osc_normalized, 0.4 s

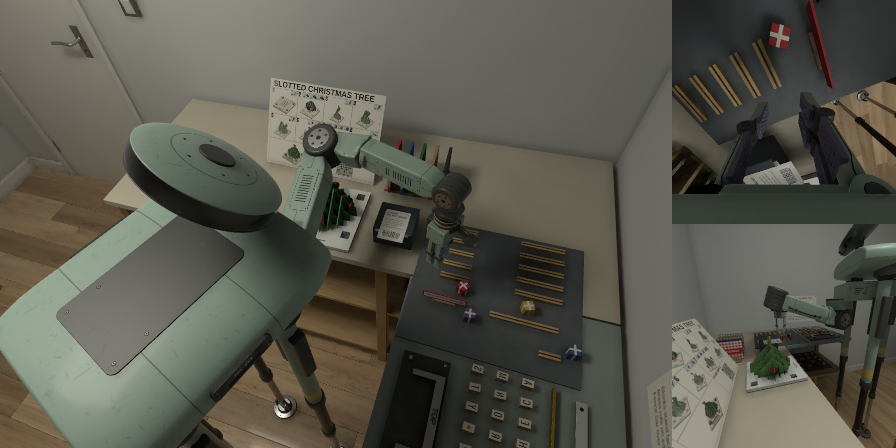R 565 -223 112, -1 0 -100, -100 10 1, 38. Base. Camera -85 -498 1097, 45 45 -77, 63 -77 -9

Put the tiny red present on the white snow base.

[-0.007, -0.422, -0.185, -0.001, 0.002, -0.174, 0.37, 0.000, 0.000, 0.000]
